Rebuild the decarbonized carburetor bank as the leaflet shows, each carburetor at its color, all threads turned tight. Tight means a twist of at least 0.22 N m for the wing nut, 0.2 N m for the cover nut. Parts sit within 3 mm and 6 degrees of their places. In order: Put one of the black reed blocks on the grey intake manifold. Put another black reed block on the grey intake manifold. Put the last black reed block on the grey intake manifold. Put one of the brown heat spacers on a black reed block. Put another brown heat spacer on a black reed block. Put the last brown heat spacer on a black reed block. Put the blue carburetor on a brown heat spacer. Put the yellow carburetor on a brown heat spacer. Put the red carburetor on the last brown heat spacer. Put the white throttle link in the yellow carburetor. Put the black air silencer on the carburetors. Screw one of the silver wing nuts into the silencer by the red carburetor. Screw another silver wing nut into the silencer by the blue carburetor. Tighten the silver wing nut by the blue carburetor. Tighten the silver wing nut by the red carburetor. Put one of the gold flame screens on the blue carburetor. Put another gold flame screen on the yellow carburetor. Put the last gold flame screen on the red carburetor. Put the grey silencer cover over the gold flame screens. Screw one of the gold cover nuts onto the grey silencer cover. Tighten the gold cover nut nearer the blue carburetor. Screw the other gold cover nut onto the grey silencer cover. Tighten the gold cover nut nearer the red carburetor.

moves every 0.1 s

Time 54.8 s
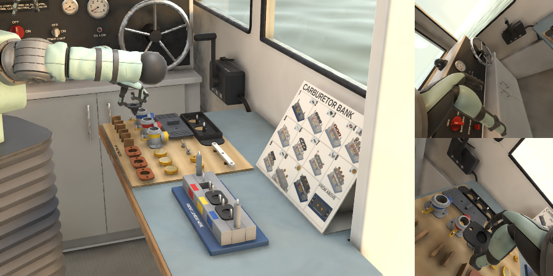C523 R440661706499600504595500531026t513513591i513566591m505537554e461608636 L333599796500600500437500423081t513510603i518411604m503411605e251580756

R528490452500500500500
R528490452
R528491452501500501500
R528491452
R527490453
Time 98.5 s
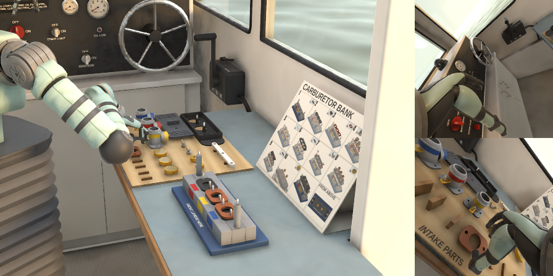C523 R440685682500600500595500531035t513506594i512572594m506537562e439652603 L333599795500600500437500423081t513510603i518411604m503411605e251580756

R499513498
R500514498
R500511499
R500505499
hold
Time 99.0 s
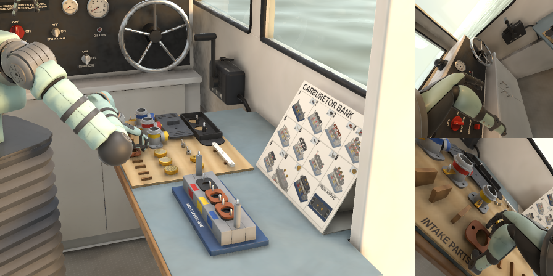C523 R440691681500600499595500531035t513506594i512572594m506537562e439652602 L333599795500600500437500423081t513510603i518411604m503411605e251580756

R499499499
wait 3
Rt500504497i501495498
hold
Rt500504497i500495498
Rt500504499i500497499
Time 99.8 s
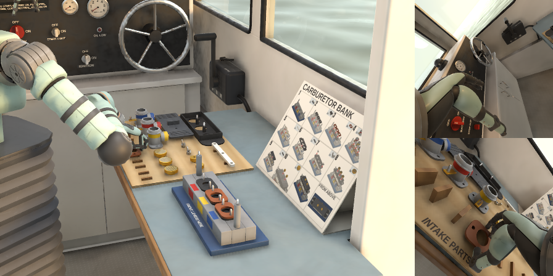C523 R440691681500600499595500531029t513511591i513567592m506537562e439652602 L333599795500600500437500423081t513510603i518411604m503411605e251580756

Rt500505499i500495499
Rt500502500i500499500
Rt500503499i500497499m500500499
Rt500504499i500496499m500500497
Ri501495499
Rm500500497
Rm500500497
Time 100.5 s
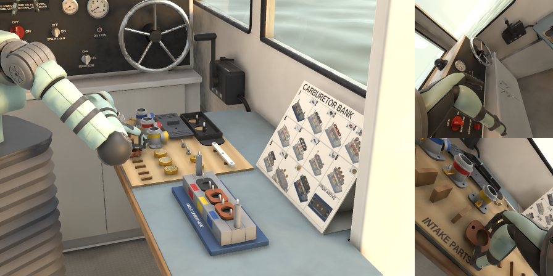C523 R440691681500600499595500531026t513513591i513566591m506537559e439652602 L333599795500600500437500423081t513510603i518411604m503411605e251580756

hold
hold
R501490499
R503481497e505495500
R513476490e511485491
